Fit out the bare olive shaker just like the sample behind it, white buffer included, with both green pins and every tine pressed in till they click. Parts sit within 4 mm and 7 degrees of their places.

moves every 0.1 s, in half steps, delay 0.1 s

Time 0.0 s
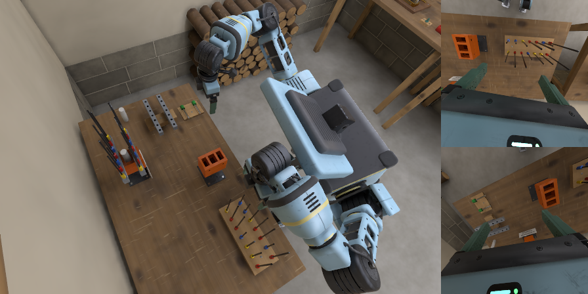C561 R502686402500600500532500405110e550640462 L539680311500600500533500406110e585649255

hold
Le492510498
Le480526497
Le472536495
Le470538497
Le472538499
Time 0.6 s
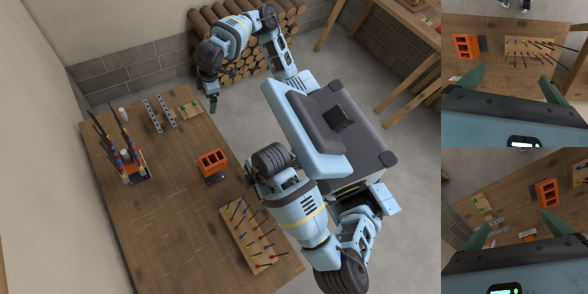C561 R502686402500600500532500405110e550640462 L539680311500600500533500406110e580656254

Le470540503
hold
hold
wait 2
B499499501
B498496503
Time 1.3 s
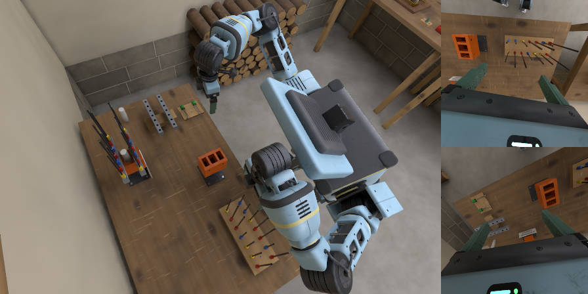C561 R502686402500600500532500405110e550640462 L539680311500600500533500406110e577661254

B497492506
B495489510
B493485513
B492482516
B491479518
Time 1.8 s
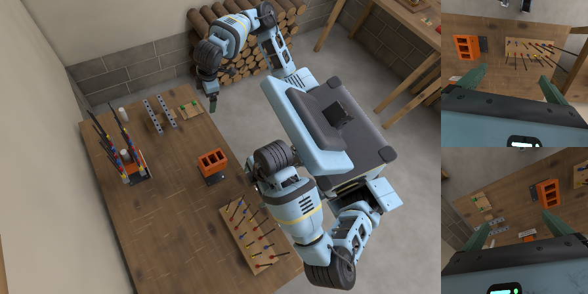C561 R502686404500600500535500406110e548640464 L541680314500600500536500407110e580661258

B489476521
B488472523
B487470525
B486468527
B485466530
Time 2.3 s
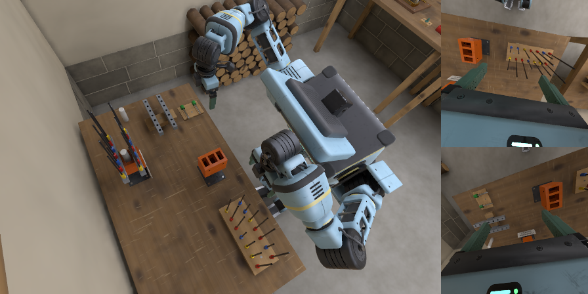C561 R500686408500600500542500409110e541640472 L546680321500600500543500410110e590661269

B484464531
B484463532
B484461533
B483460534
B483460534
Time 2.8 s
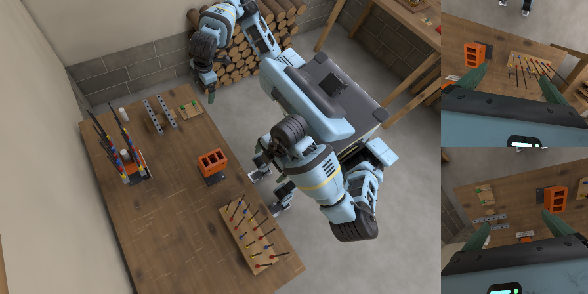C561 R497686413500600500552500415110e531640482 L553680333500600500554500416110e603661286

B483460534
B483461534
B483461533
B484462532
B484463531
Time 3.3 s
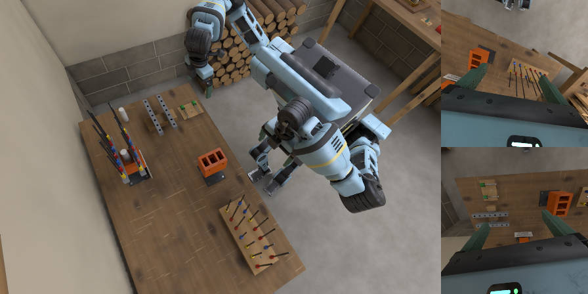C561 R493686420500600500564500423110e515640493 L560680348500600500565500424110e616661310

B485465530
B485467529
B486469527
B487471525
B489473522
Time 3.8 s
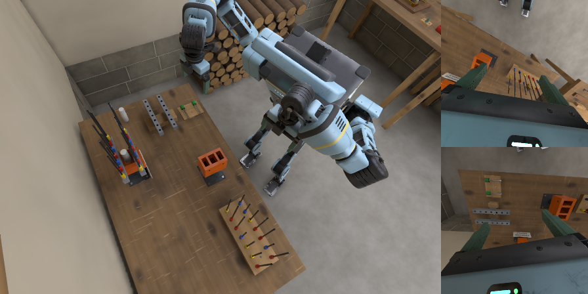C561 R489686424500600500572500430110e503640499 L563680360500600500573500431110e623661327

B490476520
B491480517
B492484515
B494487512
B496490509
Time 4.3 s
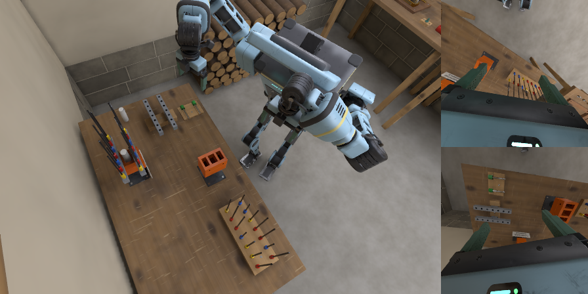C561 R486686427500600500576500435110e497640502 L564680367500600500577500436110e626661337

B497494505
hold
hold
hold
hold
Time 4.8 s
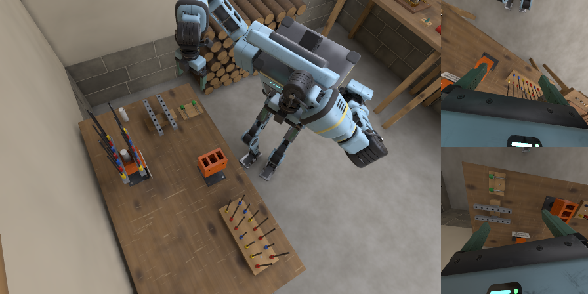C561 R486686427500600500577500436110e495640503 L565680369500600500578500437110e627661340

hold
hold
hold
hold
R500510500e500508498 L500510500e496512498
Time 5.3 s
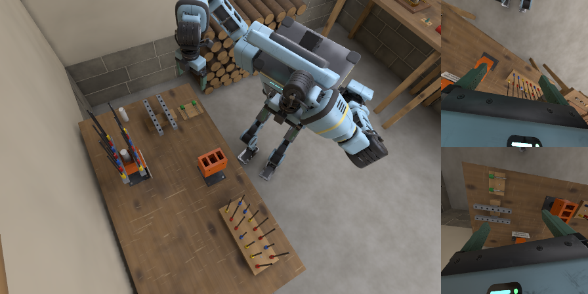C561 R486686427500600500577500436110e495640503 L565680369500600500578500437110e627661340

R498526498e498522498 L498526498e494528494
R498542498e496534498 L498542498e494542492
R498550498e496540500 L500550498e498546490
R500550500e496542500 L500550500e498548490
R502544502e496540500 L500544500e496544494
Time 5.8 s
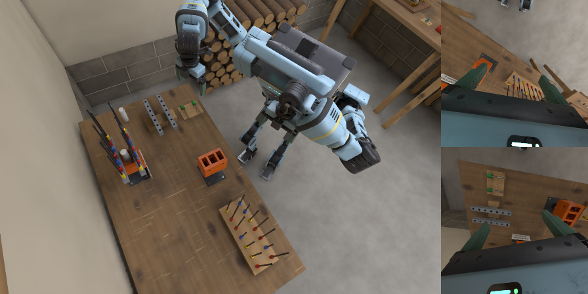C561 R485696427500600500577500436110e494647503 L564690369500600500578500437110e626669338

R500540500e496540500 L500540500e496540494
R500538500e496538500 L498542498502500498500e496542494
R502532500e498536500 L498542496504500498500e494542494
R502520502e502530500 L498530496e494534496
hold
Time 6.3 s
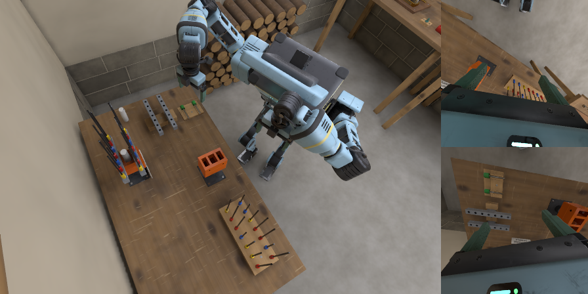C561 R486706427500600500577500436110e494659503 L564702368501600502578500437110e624682336

R500498502
hold
hold
hold
R500502500
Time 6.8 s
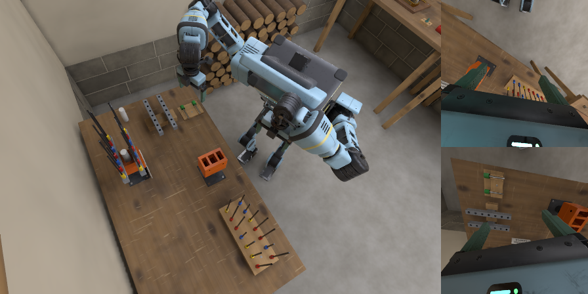C561 R486706427500600500577500436110e494659503 L564702368501600502578500437110e624683336

L498502498
L492504496500498504500
L488506493500498508500
L484508491498498510500
L477512487499498514500
L473514483499498518500
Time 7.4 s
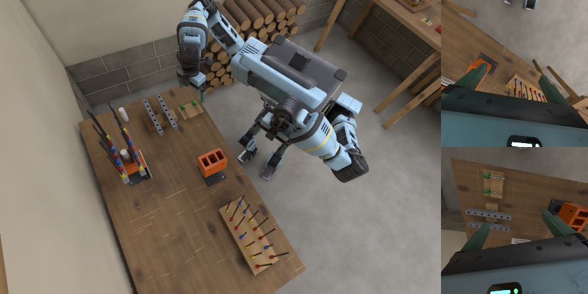C561 R486706427500600500577500436110e494659503 L562703367496600501579504438110e625684335

L469516479497496520500
L463516476495496524500
L459516472495498526500e518514489
L456512466493498530500e521518487
L454510462491498532500e521526485
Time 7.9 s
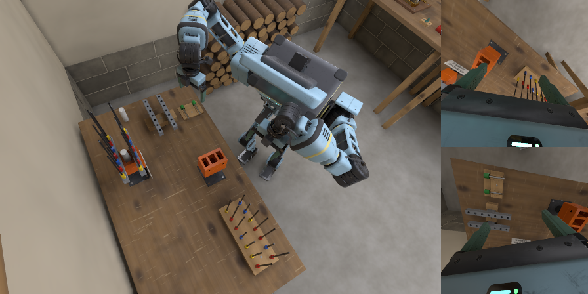C561 R486706427500600500577500436110e494659503 L551707360474596497578519440110e629689332

L452508458490498535500e521528485
L452504454488500537500e527528485
L454498452484502541500
L456492450480502541500
L460484448478502541500
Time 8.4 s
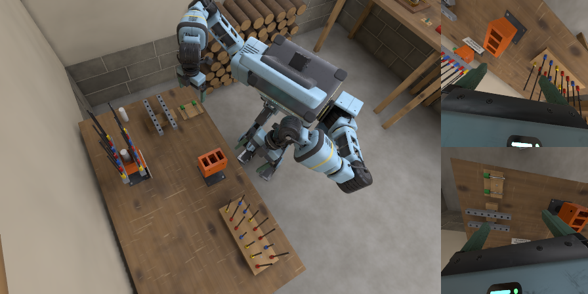C561 R486706427500600500577500436110e494659503 L540708349446583488569536437110e634695329

L466478446474504541500
L471470443468506541500e536524490
L480464447464506540500e540520490
Re500500498 L488458451460506538500e540522492
L494454452454506536500e542524494
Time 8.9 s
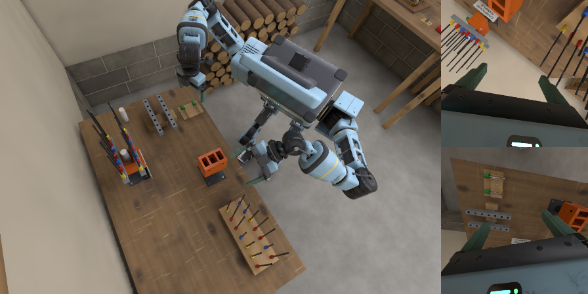C561 R486706427500600500577500436110e494659503 L531700333417549471550539422110e644704326

L502448456449508532500e540520496
L510446461445508531500e542518498
L519444469443506527500e542512500
L525446477439504523500e546514500
L529450485437504519500e542514502
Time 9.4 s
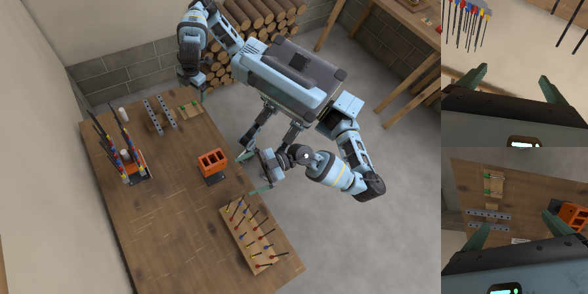C561 R486706427500600500577500436110e494659503 L532688324407511464537512408110e653707325

L532454495433506517500e546512504
L534458504431506513500e544508506
L535472512430504509500e544512506
L535478520428504505500e544508508
L533492527428504501500e542506510
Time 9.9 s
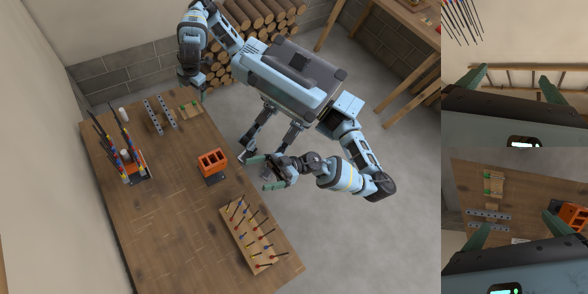C561 R486706427500600500577500436110e494659503 L542676324407475474535454418110e668710327

L533502531428504497500
L532516533428504493500
L530530535430504491500e539508512
L528540533429504489500
L527550531431502485500
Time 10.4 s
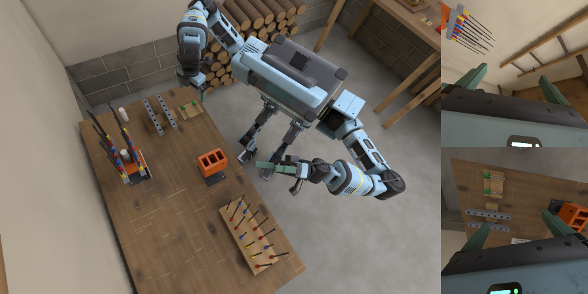C561 R486706427500600500577500436110e494659503 L550680332404471497528411464110e679713330

L529558527433502481500
L529566521433502479500
L529574513435502479500e539508518
L528578505439500477500e537508518
L530580497443500475500e535506518
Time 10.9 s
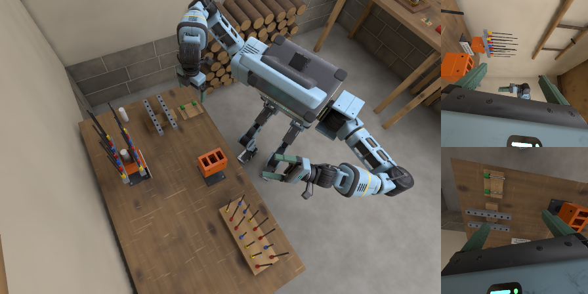C561 R486706427500600500577500436110e494659503 L558697338401491511511404524110e690714334

L532580493443498473500e533504519
L535580486445498472500
L537576478449498472500
L539572476453498472500
L539568472455496472500
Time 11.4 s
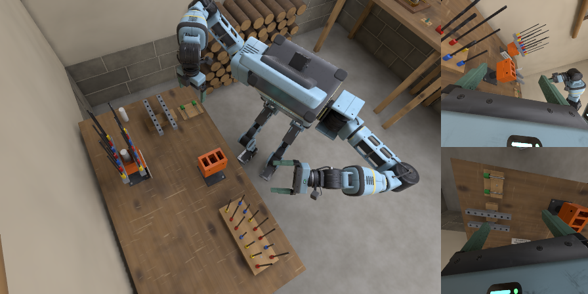C561 R486706427500600500577500436110e494659503 L566716335402518507491424565110e696715339

L541564468459494472500
L541558468461496474500
L541552468465496476500
L541546466467494477500
L539540468471494477500
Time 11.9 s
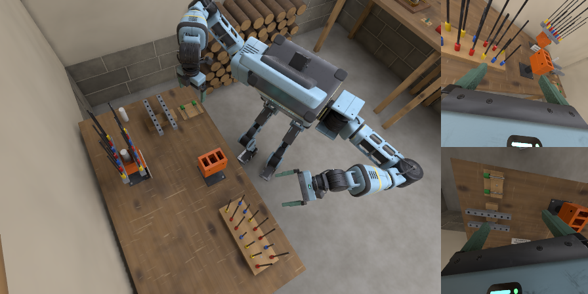C561 R486706427500600500577500436110e494659503 L577733327409541492473459587110e703716343

L537534470473496479500
L535528472477496481500
L531524475479496483500
L527518479481496485500
L525516481485496489500
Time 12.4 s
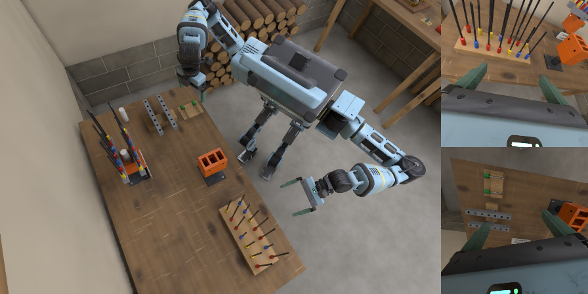C561 R486706427500600500577500436110e494659503 L587742319419553476464487592110e707716347

L521512483490496490500
L515510487492498492500
L510506492494498494500
hold
hold
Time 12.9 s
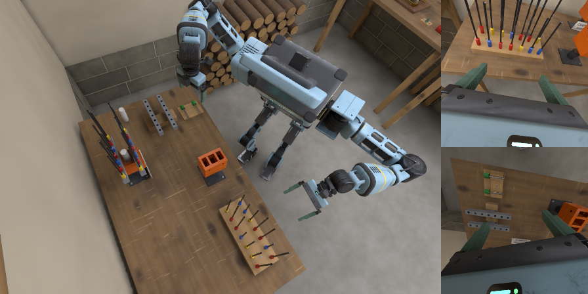C561 R486706427500600500577500436110e494659503 L592745315424557469461499592110e709716349

L500500500
hold
R496500500498500502500
R488500499496502504500
R480498499494504506500
R472498499492506508500
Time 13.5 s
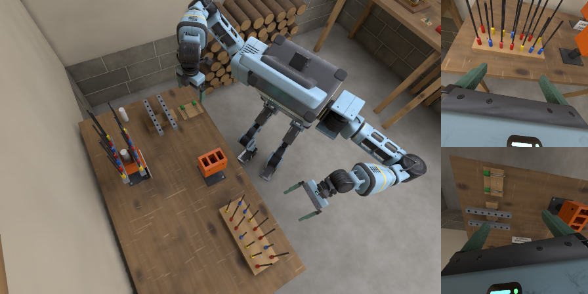C561 R483706427497600498576501435110e494659504 L592745315424557468461499592110e709716349

R466496502490506510500
R458496502489506513500
R450494502487508515500
R442492503483510519500
R436490503481510521500
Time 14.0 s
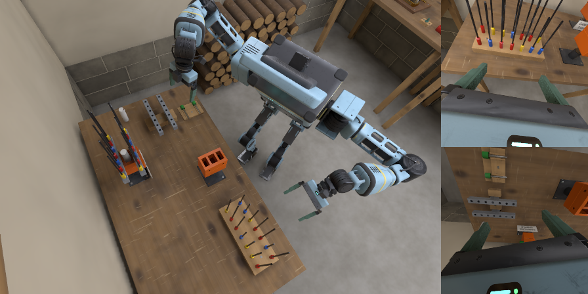C561 R473705428487598489572502431110e493661508 L592745315424557468461499592110e709716349

R430488505481510523500
R424484509481510525500
R420480512479510525500
R417478514477512527500e500522536
R413476516475512531500e500524538
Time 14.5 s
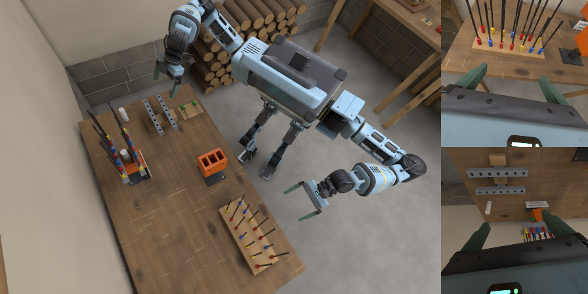C561 R453701430464589473565503424110e492667516 L592745315424557468461499592110e709716349

R413472520475510533500e498530538
R413470522475508533500e496536538
R413468524476508535500e494540536
R415464526476506537500e494542536
R419462528478504537500e494546534
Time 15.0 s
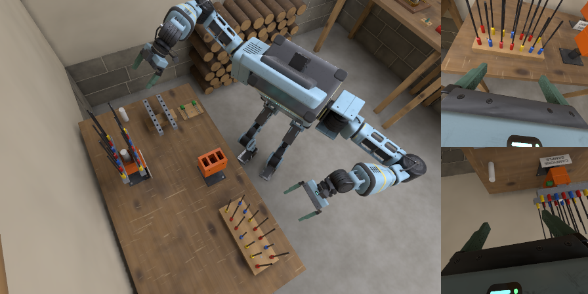C561 R427692436435563458556503417110e491677528 L592745315424557468461499592110e709716349

R423462529480504539500e493550532
R425460531482502543500e491552528
R425456533484500545500e491554526
R428456539488498547500e493556524
R428460543496498550500e491560518
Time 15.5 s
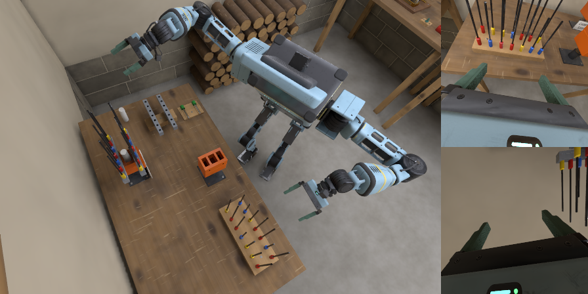C561 R409682444418531451554510416110e489688534 L592745315424557468461499592110e709716349

R432462543502498554500e491560514
R436470541509498556500e490560510
R444478537517498557500e488558503
R453488528523500557500e486560497
R463498516529498557500e484558491
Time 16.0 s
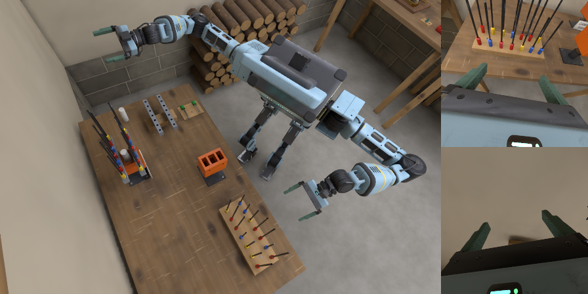C561 R392673455414491449543542420110e487703537 L592745315425557468461499592110e709716349

R470504501537496558500 L500498500498500500500
R477512489543494560500 L500500500
R487518479547494558500
R495522470551494556500
R502526464553492556500
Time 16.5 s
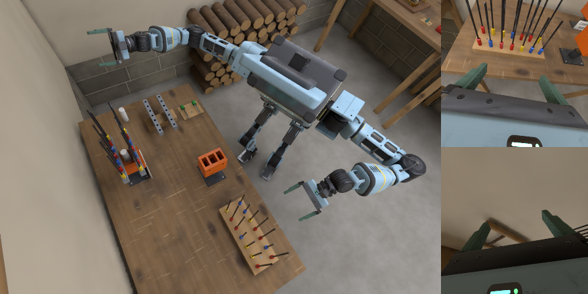C561 R386676453428470437512583446110e483717533 L592745315425557468461500592110e709717349

R506534456552490554500
R510546450554488552500
R512554447554486550500
R516560447554484550500
R518564447554484548500e482504467
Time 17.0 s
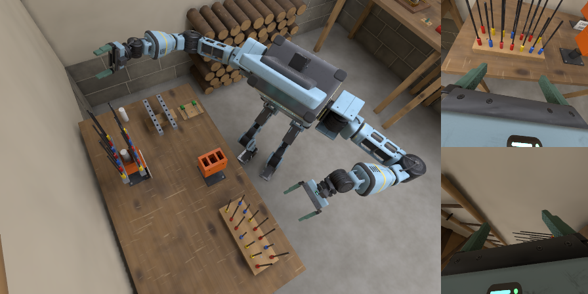C561 R389689439453478415464593496110e478722525 L592745315425557468461500592110e709717349

R518566451554482546500e487492471
R518564459554480544500
R516566465554480540500
R515566473552480538500e489490470
R513564483552478534500e491482472
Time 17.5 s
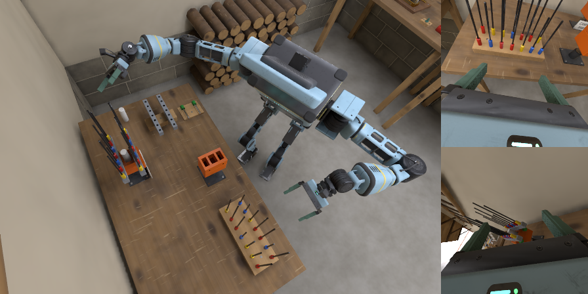C561 R393706428472509405429565527110e474720516 L592745315425557468461500592110e709716349

R512558491549478532500e491480472
R508554500547480530500e491482474
R506548506543480526500e493480476
R503542514541482522500
R503536518539484520500
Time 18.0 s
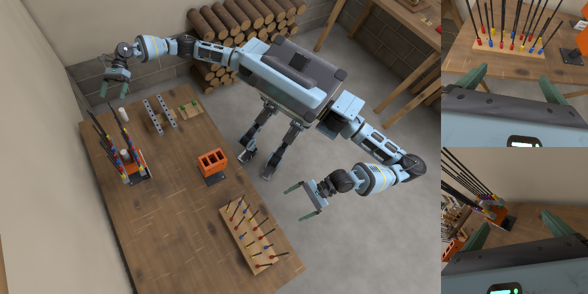C561 R395719428482540410412533533110e472716511 L592745315424557468461500592110e709716349

R501532522537484518500
R501524524535486514500e495478484
R499520526531488513500e495476486
R499514526527490511500e498480490
R499512524524490507500
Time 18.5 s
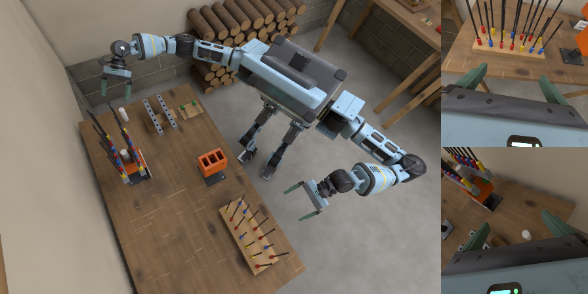C561 R395726434485564425404510527110e471711507 L592745315424557468461500592110e709716349

R499510522520492505500
R499506518516494505500
R501504516512496505500
R500502510508496504500
R498502506506498502500
